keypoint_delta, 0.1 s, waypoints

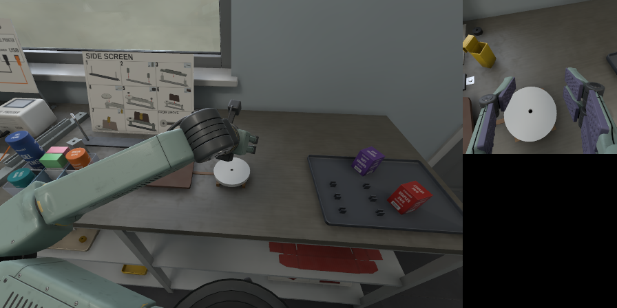R 24 364 429, 26 65 72, 94 0 -34, 66. Base. Head 0 44. Camera 510, 0 69 72, 100 0 0

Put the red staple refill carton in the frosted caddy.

R603496483556504494533504450 B500501500 E501500
